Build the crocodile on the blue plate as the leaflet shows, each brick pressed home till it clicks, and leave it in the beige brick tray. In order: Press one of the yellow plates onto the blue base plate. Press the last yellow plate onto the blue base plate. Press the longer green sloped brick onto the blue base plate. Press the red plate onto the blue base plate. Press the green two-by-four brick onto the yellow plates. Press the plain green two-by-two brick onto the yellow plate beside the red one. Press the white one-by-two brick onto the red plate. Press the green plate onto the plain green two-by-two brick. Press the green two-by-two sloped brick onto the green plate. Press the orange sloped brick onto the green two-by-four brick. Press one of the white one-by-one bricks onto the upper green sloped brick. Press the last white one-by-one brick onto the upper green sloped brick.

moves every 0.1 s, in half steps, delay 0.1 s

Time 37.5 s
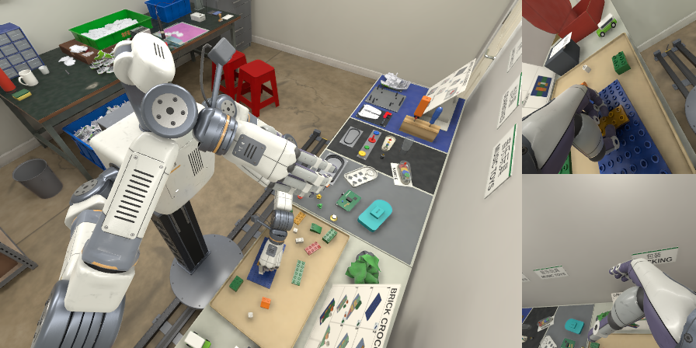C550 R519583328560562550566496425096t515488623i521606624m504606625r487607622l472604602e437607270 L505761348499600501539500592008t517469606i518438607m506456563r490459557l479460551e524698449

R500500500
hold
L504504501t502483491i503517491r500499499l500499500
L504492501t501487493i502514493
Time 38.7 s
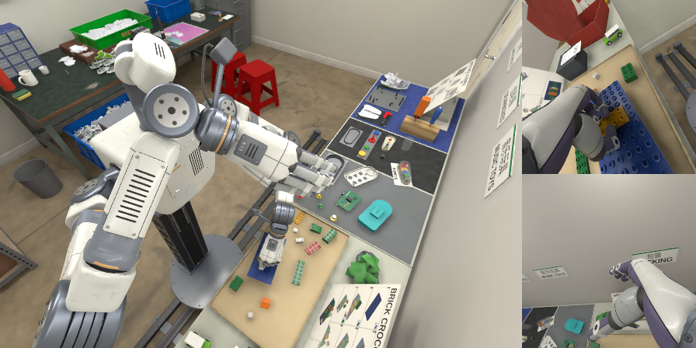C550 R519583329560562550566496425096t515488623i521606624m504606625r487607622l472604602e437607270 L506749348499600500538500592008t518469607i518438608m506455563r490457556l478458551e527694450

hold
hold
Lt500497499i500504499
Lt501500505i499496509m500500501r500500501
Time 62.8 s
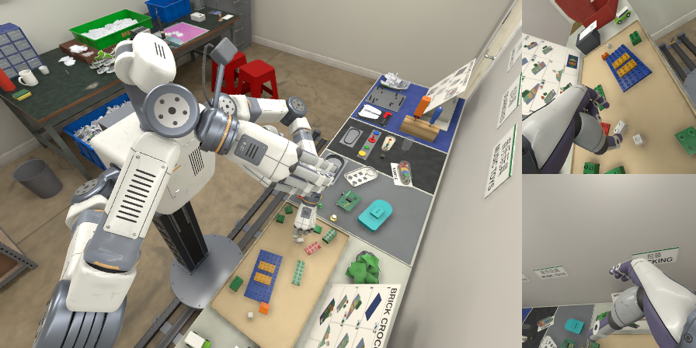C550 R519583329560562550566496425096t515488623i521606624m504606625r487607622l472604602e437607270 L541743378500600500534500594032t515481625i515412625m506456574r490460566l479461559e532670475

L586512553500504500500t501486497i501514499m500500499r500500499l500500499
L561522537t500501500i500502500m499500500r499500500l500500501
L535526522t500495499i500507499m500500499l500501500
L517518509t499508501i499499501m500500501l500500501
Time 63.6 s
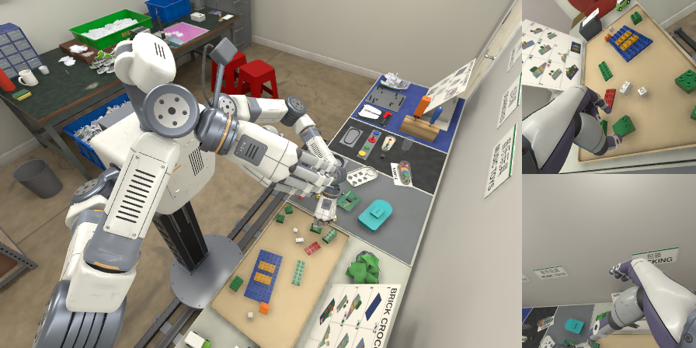C550 R519583329560562550566496425096t515488623i521606624m504606625r487607622l472604602e437607270 L559747389500600500536500593027t515482624i515424626m506456575r490460566l479461560e532670475

L500506500
L500516500
L500526500
L498534500500502498500
L500536500
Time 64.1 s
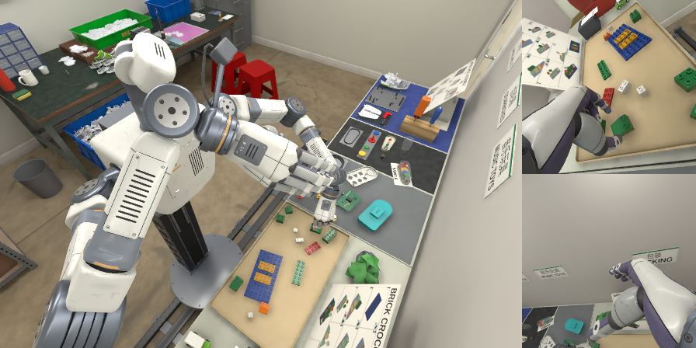C550 R519583329560562550566496425096t515488623i521606624m504606625r487607622l472604602e437607270 L559749389500600500536500593027t515482624i515424626m506456575r490460566l479461560e531671474

L500536500t500496500i500505500
L500528500t500495500i500507500e502508490
L498522500t500495500
L500512500t500496500i500507499
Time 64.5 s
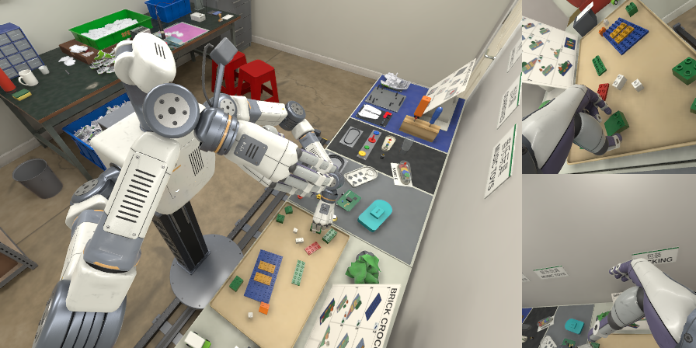C550 R519583329560562550566496425096t515488623i521606624m504606625r487607622l472604602e437607270 L559756389500600500537500593022t515479624i515428626m506456575r490460566l479461560e531674472

Lt500496500i500507499
Lt500496500i500504500
Lt500498499i500503499
Lt501491498i502510497m500500498r500500498l500500498
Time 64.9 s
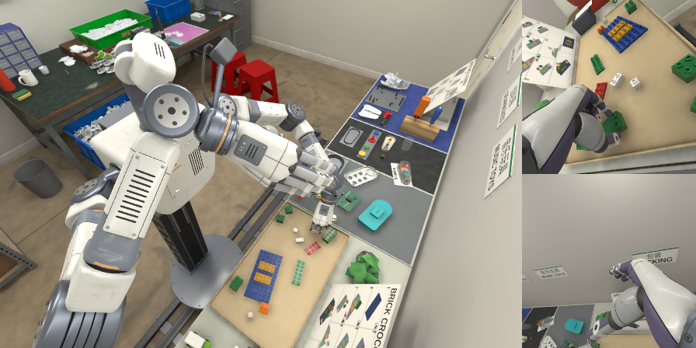C550 R519583329560562550566496425096t515488623i521606624m504606625r487607622l472604602e437607270 L559757389500600500537500593017t515476625i515432626m506456575r490460566l479461560e531675472

Lt501484496i502517495m500500497r500500497
Lt502481495i503518495l501500497
L500494500m500500497r500500497
L498476500500498500500t502481495m500500497r500500497l501499498
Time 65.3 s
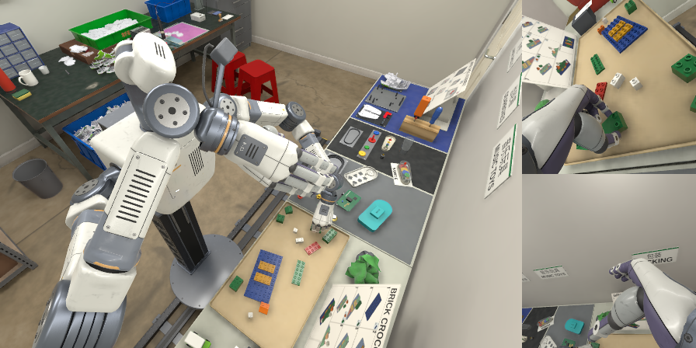C550 R519583329560562550566496425096t515488623i521606624m504606625r487607622l472604602e437607270 L559758389501600500537500593015t515475624i516434625m506456572r491460564l479461557e531675472

L495460495500494500500m500500497l500500498
L482456487500482500500i502518494m500500497r500500497l500500498
L468464476500470500500
L456478470500460500500m500500497r499500497l500500498
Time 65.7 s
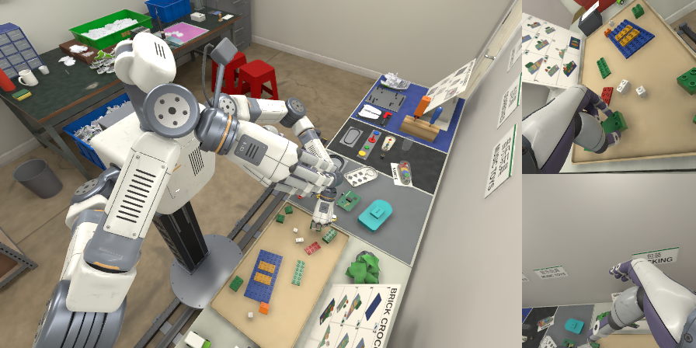C550 R519583329560562550566496425096t515488623i521606624m504606625r487607622l472604602e437607270 L557751388501600500530500595015t515475624i516434625m506456568r491460560l479460555e531672474

L453488466500456500500
L451496465500456502500m500500497r500499498l500499498
L451500465500454502500
L451500465500454500500
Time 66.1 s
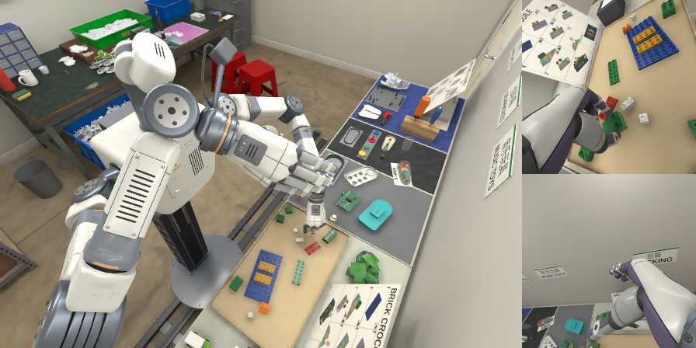C550 R519583329560562550566496425096t515488623i521606624m504606625r487607622l472604602e437607270 L548749382500600501503499600015t515475624i516434625m506456565r490460558l479460553e530669478

L449500465500454500500m500499498r499499499l500499499
L451500465500456500500
L453500466500454500500
L453500464500454498500r500498499
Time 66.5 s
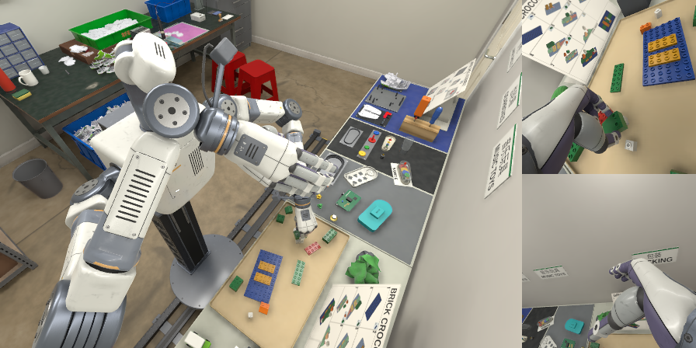C550 R519583329560562550566496425096t515488623i521606624m504606625r487607622l472604602e437607270 L539749375500600501474499597016t515475624i516434625m506455563r490459557l478459552e528674477

L453500464500454498500
L453500466500454500500
L455498466498454500500
L453500466500454500500
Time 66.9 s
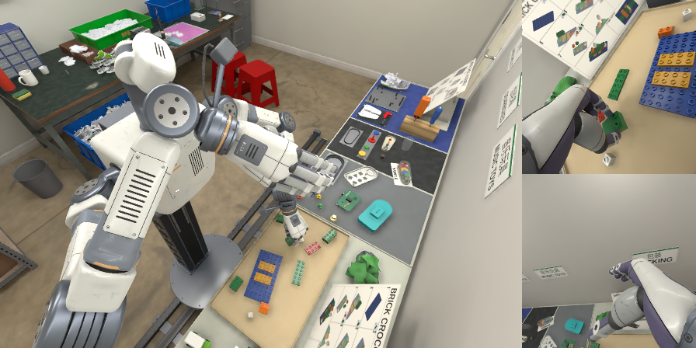C550 R519583329560562550566496425096t515488623i521606624m504606625r487607622l472604602e437607270 L530749369500600501447499585016t515475624i516434625m506455563r490457556l478458551e522687473

L453500466500454498500e465570443
L451500465500456498500
L451500465500456500500
L451502465500456500500
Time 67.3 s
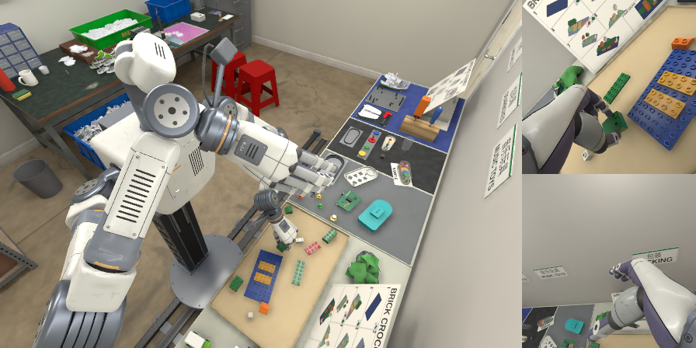C550 R519583329560562550566496425096t515488623i521606624m504606625r487607622l472604602e437607270 L521749363500600500424500565016t515475624i516434625m506455563r490457556l478458551e515700463

L453504466502456500500
L457508468502460500500
L464514474502466500500
L475524481500476500500
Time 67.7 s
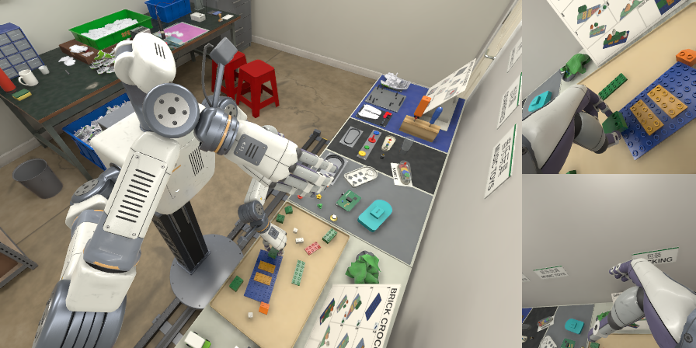C550 R519583329560562550566496425096t515488623i521606624m504606625r487607622l472604602e437607270 L512749357499600500409499542016t515475624i516434625m506455563r490457556l478458551e505711450

L486526489500486498500e483512479
L492518497
L498506500
hold
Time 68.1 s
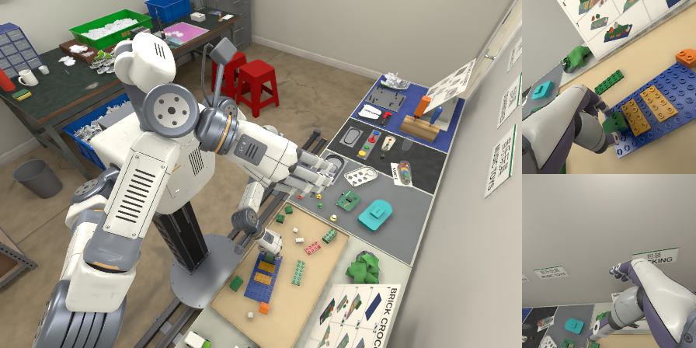C550 R519583329560562550566496425096t515488623i521606624m504606625r487607622l472604602e437607270 L509753355500600501406500534016t515475624i516434625m506455563r490457556l478458551e501715445

hold
Lt503484496i502515496
L500502498500498500500t501493499i500506499
L499504496500496500500t499500500i500501500
L499506496t499500500i500501500
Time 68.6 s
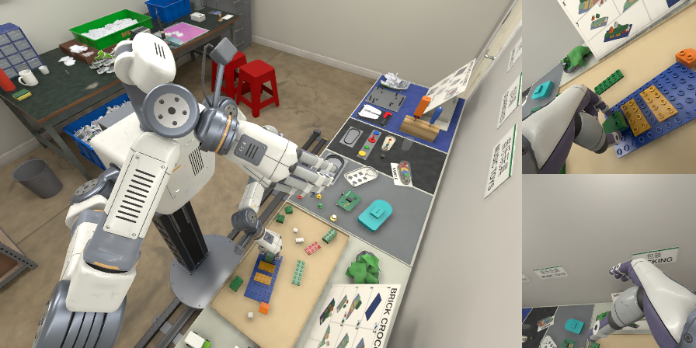C550 R519583329560562550566496425096t515488623i521606624m504606625r487607622l472604602e437607270 L509753355500600501406500533016t516475624i515433626m506455563r490457556l478458551e501715445

L498508498
L500508500
L500508500t500495499i500504499m500501508r500502507l501502506
L500508500t502479495i503520494m500501509r500502508
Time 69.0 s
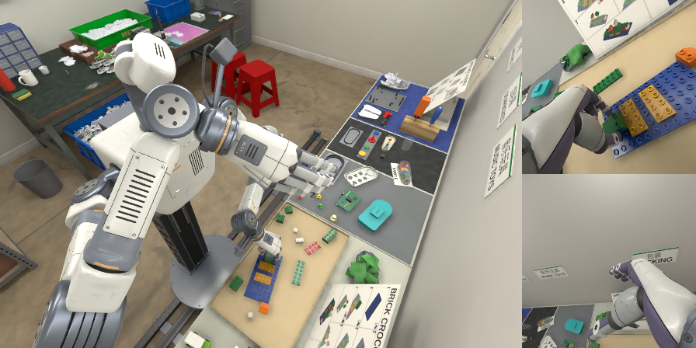C550 R519583329560562550566496425096t515488623i521606624m504606625r487607622l472604602e437607270 L509755354500600501405500532018t515477624i515433626m506455563r490457556l478459552e500715444

L500508500t504465487i506534485m500501505r500501504l501501503
L500510502502500500500t505459482i507540479m500499498r500499498l500499498
L500514502m500500497r500500497l500500498
L499518504m500500497r500500497l500500498
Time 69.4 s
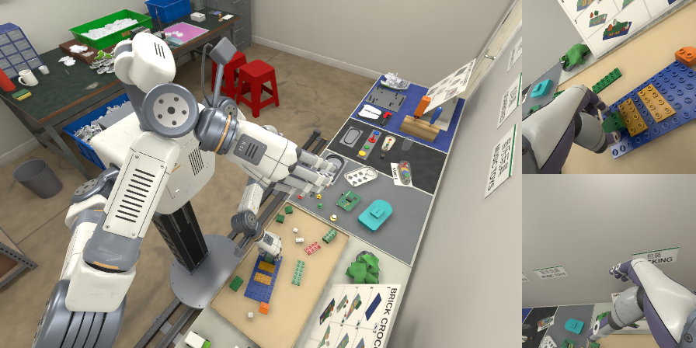C550 R519583329560562550566496425096t515488623i521606624m504606625r487607622l472604602e437607270 L509756354500600501405500532014t515474624i515435625m507456568r490458561l479460555e500715444

L501520504502500502500m500500497r500499497l500499498
L501524506504500503500i507539480r500499497
L501526506
L501528506m500499498r499499498l500499498
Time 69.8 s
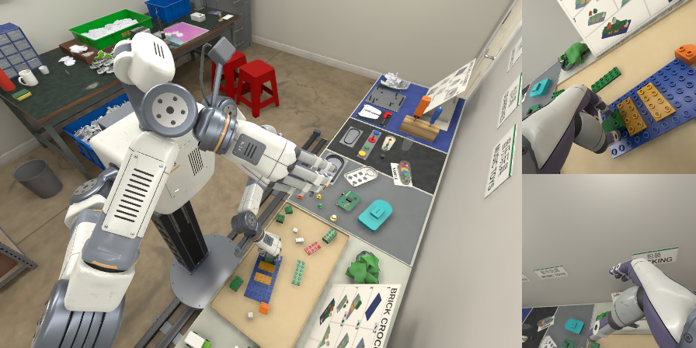C550 R518583329560562550566496425096t515488623i521606624m504606625r487607622l472604602e437607270 L509757354500600501405500532014t515474624i516434625m507456565r490458557l478459553e499715444

L501532508506498501500
L501536508
L500540510
L504502499500500500500
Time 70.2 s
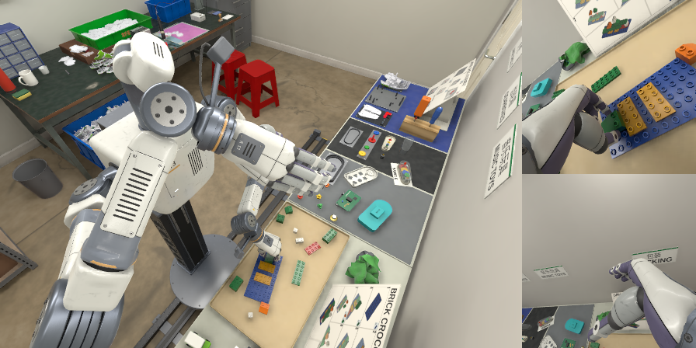C550 R518583329561562550566496425096t515488623i521606624m504606625r487607622l472604602e437607270 L509757354501600502405500531014t515474624i515434625m507455563r489457556l478458551e499716444

L502502500502500502500
R509502497
hold
hold
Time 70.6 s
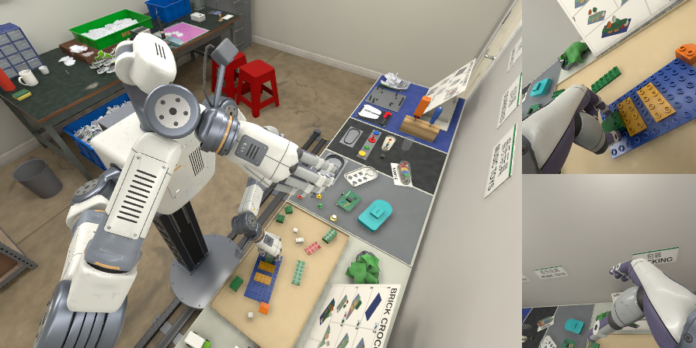C550 R519583329560562550566496425096t515488623i521606624m504606625r487607622l472604602e437607270 L509757354500600502405499531015t515474624i515435625m507455563r489457556l478458551e499716443

L502504500
L502504500502500500500t504467488i506532486
L502502502t501487497i502513497
L500500502t500501500i500499500
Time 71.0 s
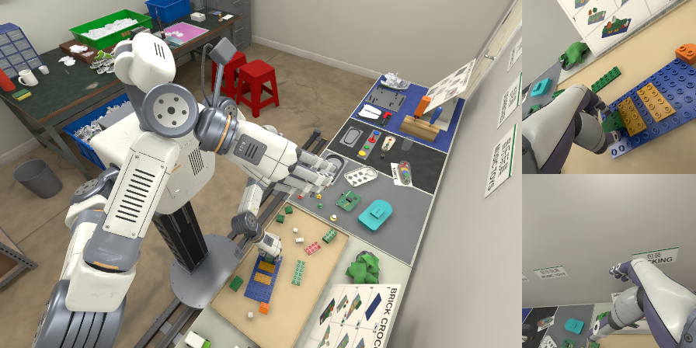C550 R519583329560562550566496425096t515488623i521606624m504606625r487607622l472604602e437607270 L509756354500600502405499532015t515474624i515435625m507455563r489457556l478458551e499716443

L500500502502500502500t500502500i500497500
L500498502t500504500i500495500
L502490502t500506500i500493500m500501504r500501502l500500502
L500476500t500504500i500494500m500502507r500502506l501502505
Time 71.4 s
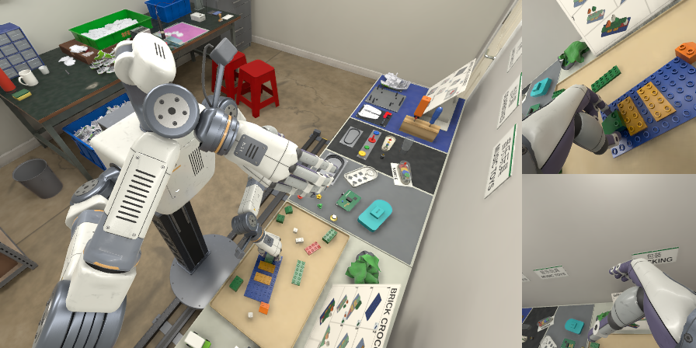C550 R519583329560562550566496425096t515488623i521606624m504606625r487607622l472604602e437607270 L509756354499600503405498532020t515478624i515430625m507455563r489457556l478458551e499716443

L500460500t500502500i500498500m500502508r500501505l501503505
L500450498t500499500m500500506r500501503l501502505
L500452500m500499504r501502503l500500503
L500460500m500499503r501502503l500500502e512494488
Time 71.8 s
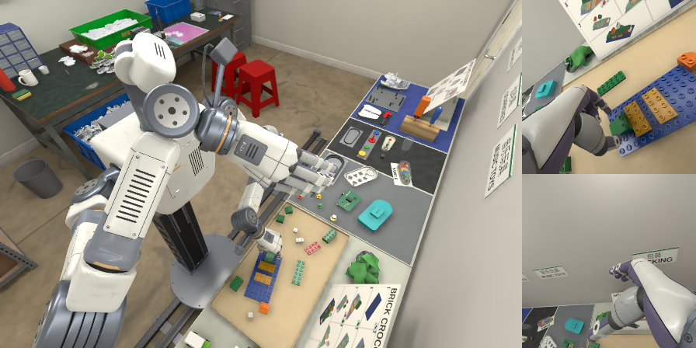C550 R519583329560562550566496425096t515488623i521606624m504606625r487607622l472604602e437607270 L509749355499600503405498532024t515480624i515426625m507457572r490459561l478461557e500716442

L500474500r500501503l500500502
hold
Lr500499502l501500501
hold
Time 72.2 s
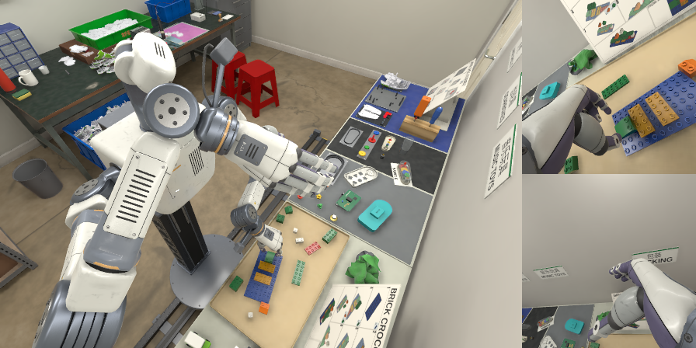C550 R519583329560562550566496425096t515488623i521606624m504606625r487607622l472604602e437607270 L509744355499600503405498532024t515480624i515427625m507456574r490460565l479461559e501715441

hold
Lt500501500i500499500
Lt500507502i499492502
Lt500518502i499480501
Lt500527500i500473499
Lt501525497i501477496
hold
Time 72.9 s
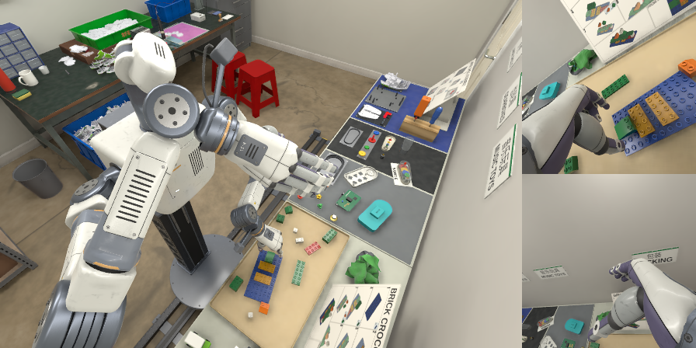C550 R519583329560562550566496425096t515488623i521606624m504606625r487607622l472604602e437607270 L509744354499600503405498532050t515496626i514408627m507456574r490460566l479461559e501715441

Lt500507498
hold
hold
L515502505500506500500t500492501i500503500
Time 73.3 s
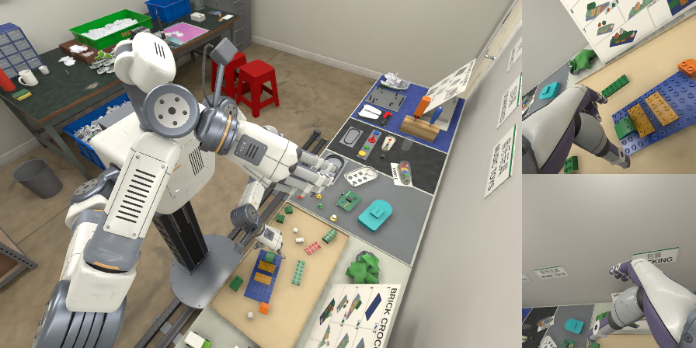C550 R519583329560562550566496425096t515488623i521606624m504606625r487607622l472604602e437607270 L509744354499600503405498532070t515512623i515399625m507456574r490460566l479461559e501715441

L531502509500514500500t500488501i500511500
L554504515498524498500t500486501
L568506520498530500500t500489497
L583508526498534500500t500489491i500507489
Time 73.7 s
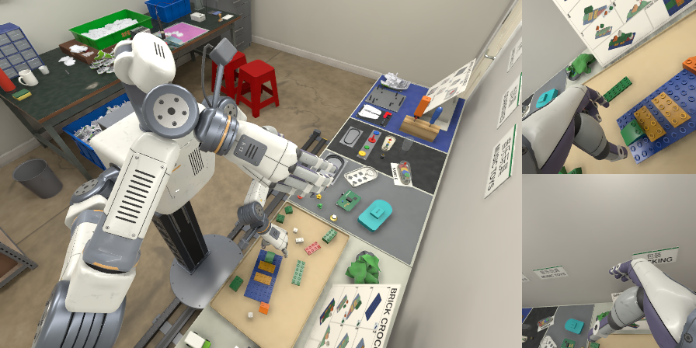C550 R519583329560562550566496425096t515488623i521606624m504606625r487607622l472604602e437607270 L516745356500600503409499541052t515499624i515410626m507456574r490460566l479461559e505712445

L591508528498538500500t501487483i501512482
L593508528498540500500i501511484
L593506528498540500500t500493494i500504497
L595508528498540502500t500490497i501508499m500500498r500500498l500500499e550430553
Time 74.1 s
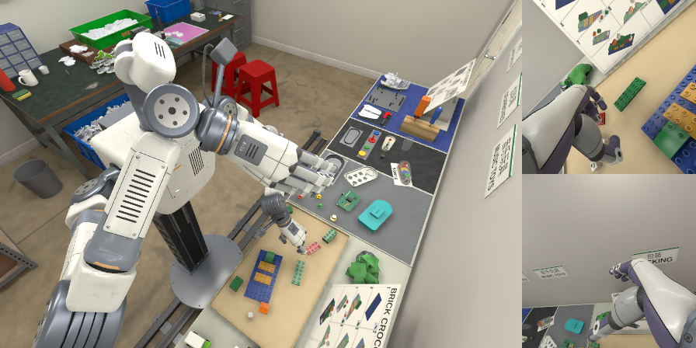C550 R519583329560562550566496425096t515488623i521606624m504606625r487607622l472604602e437607270 L530747360501600503420499560032t516486610i516422610m507456574r490460566l479461559e515703458

L595510528498540502500t500498499i500500499m499500500r499500500l500501500e547432547
L589514525496538501500t500492497i501509494m500500498r500500499l500500499e539440535
L576518521496532499500t500502499i500498498m500500501r500500501l500500501e527456521
L552528515498522500500t500502499r500500501
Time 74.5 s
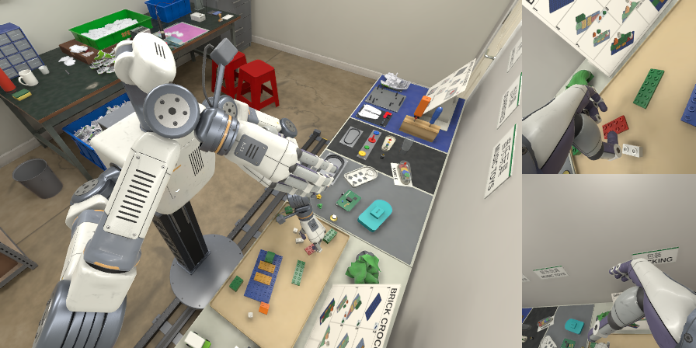C550 R519583329560562550566496425096t515488623i521606624m504606625r487607622l472604602e437607270 L549749365500600501440499580021t516478607i517428607m506456573r490460565l479461559e523691466

L529534509
L508528503500504500500
hold
hold
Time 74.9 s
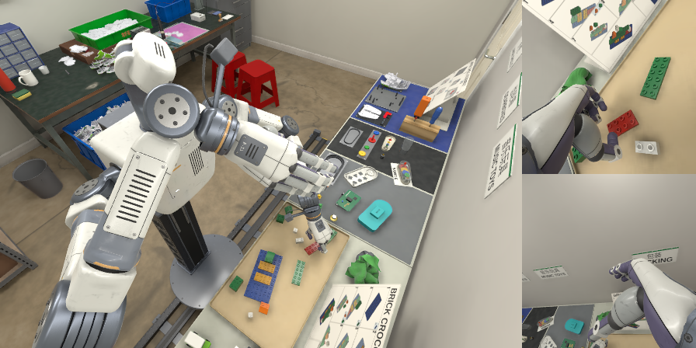C550 R519583329560562550566496425096t515488623i521606624m504606625r487607622l472604602e437607270 L555754367500600500446500584026t516481606i517425608m506456574r490460566l479461560e525688467

hold
L500510500
L500522500
L500534500
L500538500t500496500i500505500
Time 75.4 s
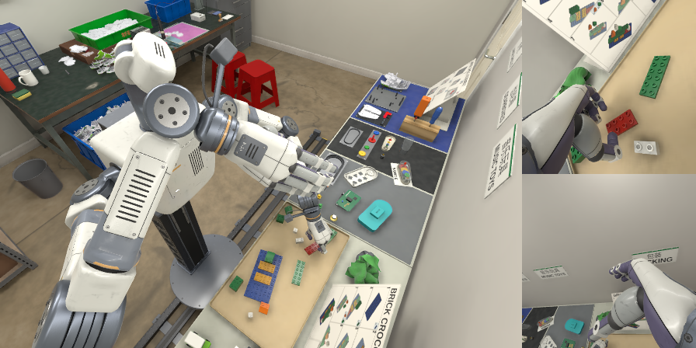C550 R519583329560562550566496425096t515488623i521606624m504606625r487607622l472604602e437607270 L555756367501600500446500584026t516481606i517425608m506456574r490460566l479461560e525689466

L500536500
L498528502t501496500
L500514500i501505500
L500506500i501505500
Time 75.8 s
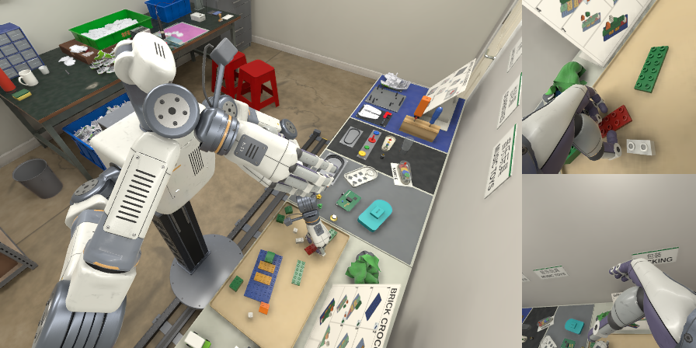C550 R519583329560562550566496425096t515488623i521606624m504606625r487607622l472604602e437607270 L555762367501600500446500584020t516478606i517430608m506456574r490460566l479461560e523691465

Lt500497500
Lt500497500i500505500
Lt500499500i499500500
Lt500498499i500503499l500500499
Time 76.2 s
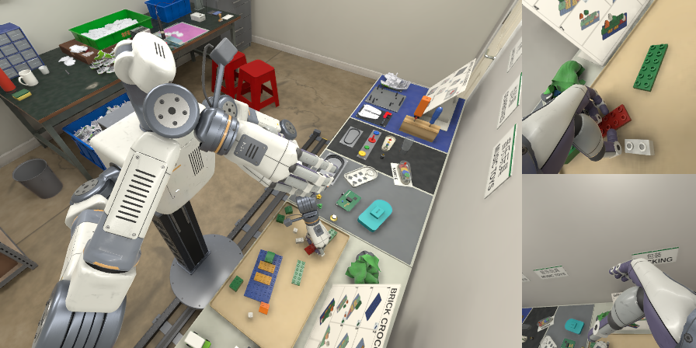C550 R519583329560562550566496425096t515488623i521606624m504606625r487607622l472604602e437607270 L555763367501600500446500584017t517476607i518434608m506456574r490460566l479461560e523691465

Lt500496498i501505497m500500497r500500497l500500497
L500494500t500495498i501507497l501500497
L500480500m500500497r500500497
L493466495500498500500m500500497r500500497l501499498
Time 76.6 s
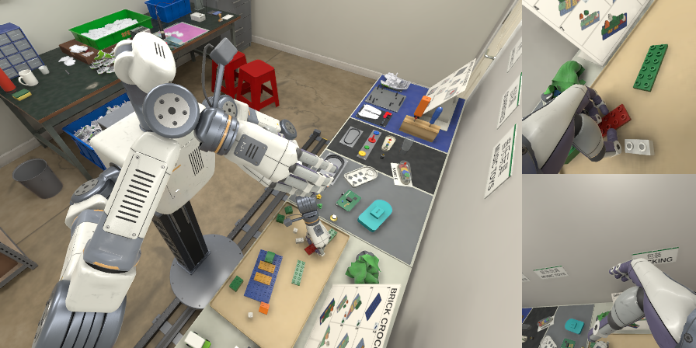C550 R519583329560562550566496425096t515488623i521606624m504606625r487607622l472604602e437607270 L555763367501600500446500584016t517475607i517433608m506456572r490460564l479461558e523691465

L479456482500492500500m500500497l501500498
L455462464500484500500m500500497r500500497l500500498
L432474444500478500500m500500497r500500497l500500498
L414488433500472500500e469560442
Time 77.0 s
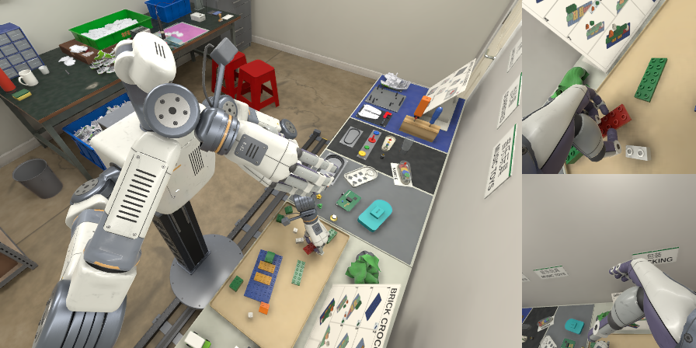C550 R519583329560562550566496425096t515488623i521606624m504606625r487607622l472604602e437607270 L551756364501600500443500582016t517475607i517433608m506456568r490460561l479460555e523692464

L409494426500470500500m500500497r500499497l500499498
L407498425500468500500
L405500425500468500500m500500497l500499498
L403502425500468500500
